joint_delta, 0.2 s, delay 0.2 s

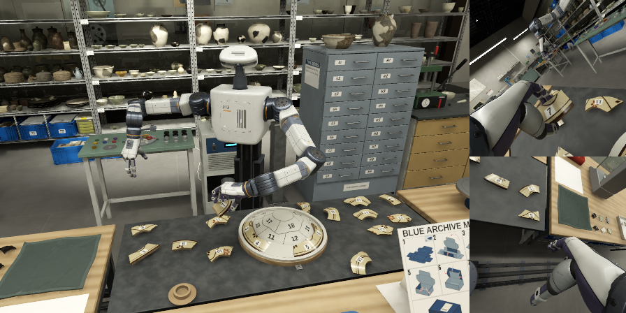R joints 64 79 -60 117 77 -82 36, 448 -370 206, -34 0 -94, 94 -1 -34, 96, tips 15 -12 123, 23 106 124, 6 106 125, -10 40 66, -21 39 60. L joints 59 34 -53 68 119 -75 -78, 598 111 176, 0 -43 -90, 12 90 -43, 48, tips 15 -15 124, 24 -78 125, 7 -78 125, -10 -42 56, -22 -42 51. Torso joints 770. Base. Camera 1601 515 849, -86 -31 -40, -33 94 -2

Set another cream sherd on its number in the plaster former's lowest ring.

R501497500499499498501500t500500500i500500500r499500500l500500500 L500499500498501499500485t501488498i500506499m500505499r500501501l500500500 B502497521
